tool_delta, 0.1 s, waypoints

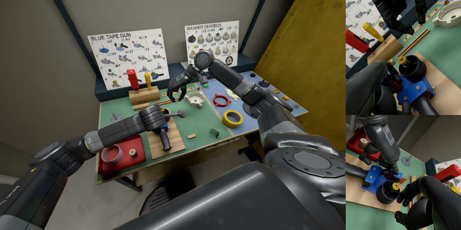R 21 420 443, 0 100 0, -100 0 -5, 15, tips 15 31 124, 24 61 126, 6 62 125, -10 40 66, -21 39 60. L -68 486 338, -1 100 4, 18 4 -98, 27, tips 16 -18 106, 16 -76 108, 6 -44 74, -10 -40 66, -22 -39 59. Base. Head -22 51. Camera 577, 0 78 63, 100 0 0

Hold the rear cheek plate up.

R501500500499500499501t500500500i500501500m500501500r500500501l500500500 L499500500500500500501t500500500i500499500m500500500r500500500l500500500 B500500500
